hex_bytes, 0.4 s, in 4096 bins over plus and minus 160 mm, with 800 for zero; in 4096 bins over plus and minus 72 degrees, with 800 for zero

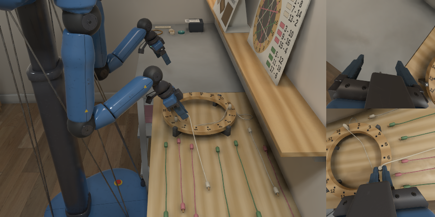R 70 714 1090, 54 84 5, -1 7 -100, 13. L -14 675 1588, 40 89 24, 47 3 -88, 94. Base. Camera 1578, -1 53 85, 100 2 0

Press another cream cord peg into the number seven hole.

76F7EF8847E5861778FFF800800800800800800000800800800
